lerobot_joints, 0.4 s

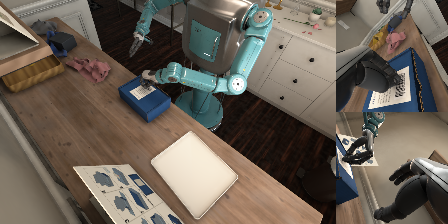R joints 2 60 -17 130 -27 -7 50, 491 -209 962, 83 21 -52, 27 65 70, 70, tips 15 4 124, 21 89 126, 4 89 125. L joints 59 19 -52 87 68 -58 -23, 545 -25 888, 9 -24 -97, -34 91 -26, 0, tips 14 -47 122, 22 -50 125, 5 -50 124. Torso joints 268. Base. Camera 959 532 1575, -44 -42 -80, -72 69 3
{"right_j1.pos": 2.1, "right_j2.pos": 59.9, "right_j3.pos": -16.8, "right_j4.pos": 129.5, "right_j5.pos": -27.0, "right_j6.pos": -7.4, "right_j7.pos": 49.8, "right_grip.pos": 72, "right_thumb_x.pos": 15.1, "right_thumb_y.pos": 4.5, "right_thumb_z.pos": 124.3, "right_index_x.pos": 20.9, "right_index_y.pos": 89.0, "right_index_z.pos": 125.6, "right_middle_x.pos": 3.8, "right_middle_y.pos": 89.1, "right_middle_z.pos": 125.3, "left_j1.pos": 58.8, "left_j2.pos": 18.5, "left_j3.pos": -51.8, "left_j4.pos": 87.1, "left_j5.pos": 68.1, "left_j6.pos": -57.5, "left_j7.pos": -23.3, "left_grip.pos": 0, "left_thumb_x.pos": 13.7, "left_thumb_y.pos": -47.4, "left_thumb_z.pos": 122.2, "left_index_x.pos": 21.6, "left_index_y.pos": -50.2, "left_index_z.pos": 125.3, "left_middle_x.pos": 4.6, "left_middle_y.pos": -49.6, "left_middle_z.pos": 124.1, "t1.pos": 267.9, "forward.pos": 0.0, "left.pos": 0.0, "turn_left.pos": 0.0}

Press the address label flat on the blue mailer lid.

{"right_j1.pos": 2.1, "right_j2.pos": 60.0, "right_j3.pos": -16.9, "right_j4.pos": 129.6, "right_j5.pos": -27.0, "right_j6.pos": -7.5, "right_j7.pos": 49.8, "right_grip.pos": 73, "right_thumb_x.pos": 15.2, "right_thumb_y.pos": 4.3, "right_thumb_z.pos": 124.3, "right_index_x.pos": 20.9, "right_index_y.pos": 89.2, "right_index_z.pos": 125.6, "right_middle_x.pos": 3.9, "right_middle_y.pos": 89.8, "right_middle_z.pos": 125.3, "left_j1.pos": 59.6, "left_j2.pos": 24.3, "left_j3.pos": -48.6, "left_j4.pos": 93.2, "left_j5.pos": 72.0, "left_j6.pos": -61.4, "left_j7.pos": -22.4, "left_grip.pos": 0, "left_thumb_x.pos": 15.7, "left_thumb_y.pos": -51.4, "left_thumb_z.pos": 121.2, "left_index_x.pos": 20.6, "left_index_y.pos": -46.2, "left_index_z.pos": 123.3, "left_middle_x.pos": 4.6, "left_middle_y.pos": -50.6, "left_middle_z.pos": 124.1, "t1.pos": 268.1, "forward.pos": 0.0, "left.pos": -0.1, "turn_left.pos": 0.0}
